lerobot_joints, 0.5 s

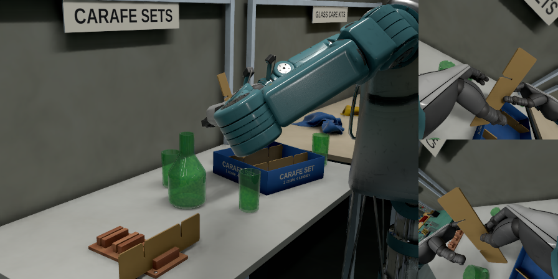R joints 90 31 -111 91 138 -9 36, 502 38 227, -32 88 -36, 93 21 -31, 0, tips 16 40 124, 22 51 125, 4 52 125. L joints 47 54 -67 122 14 -36 141, 486 88 226, 24 -91 -33, -91 -33 26, 92, tips 15 6 124, 21 -102 125, 4 -101 125. Torso joints 379. Base. Camera -238 1151 506, 58 -77 -26, -80 -60 1
{"right_j1.pos": 89.8, "right_j2.pos": 31.0, "right_j3.pos": -110.9, "right_j4.pos": 91.1, "right_j5.pos": 137.8, "right_j6.pos": -8.7, "right_j7.pos": 36.3, "right_grip.pos": 0, "right_thumb_x.pos": 15.6, "right_thumb_y.pos": 39.6, "right_thumb_z.pos": 123.8, "right_index_x.pos": 22.1, "right_index_y.pos": 51.1, "right_index_z.pos": 125.3, "right_middle_x.pos": 4.1, "right_middle_y.pos": 52.1, "right_middle_z.pos": 125.0, "left_j1.pos": 46.9, "left_j2.pos": 54.2, "left_j3.pos": -66.7, "left_j4.pos": 122.2, "left_j5.pos": 14.5, "left_j6.pos": -35.6, "left_j7.pos": 141.0, "left_grip.pos": 96, "left_thumb_x.pos": 15.4, "left_thumb_y.pos": 6.1, "left_thumb_z.pos": 124.1, "left_index_x.pos": 20.8, "left_index_y.pos": -101.6, "left_index_z.pos": 125.2, "left_middle_x.pos": 3.7, "left_middle_y.pos": -101.0, "left_middle_z.pos": 125.4, "t1.pos": 379.2, "forward.pos": 0.0, "left.pos": 0.0, "turn_left.pos": 0.0}

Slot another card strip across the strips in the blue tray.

{"right_j1.pos": 90.4, "right_j2.pos": 33.9, "right_j3.pos": -108.9, "right_j4.pos": 91.4, "right_j5.pos": 137.2, "right_j6.pos": -12.8, "right_j7.pos": 35.0, "right_grip.pos": 0, "right_thumb_x.pos": 18.5, "right_thumb_y.pos": 67.2, "right_thumb_z.pos": 110.0, "right_index_x.pos": 18.7, "right_index_y.pos": 31.3, "right_index_z.pos": 115.4, "right_middle_x.pos": 4.7, "right_middle_y.pos": 42.3, "right_middle_z.pos": 119.9, "left_j1.pos": 46.9, "left_j2.pos": 54.2, "left_j3.pos": -66.7, "left_j4.pos": 122.3, "left_j5.pos": 14.6, "left_j6.pos": -35.6, "left_j7.pos": 141.0, "left_grip.pos": 100, "left_thumb_x.pos": 15.4, "left_thumb_y.pos": 7.7, "left_thumb_z.pos": 123.7, "left_index_x.pos": 20.7, "left_index_y.pos": -102.5, "left_index_z.pos": 124.9, "left_middle_x.pos": 3.8, "left_middle_y.pos": -102.6, "left_middle_z.pos": 125.1, "t1.pos": 379.2, "forward.pos": -0.1, "left.pos": 0.2, "turn_left.pos": 0.0}
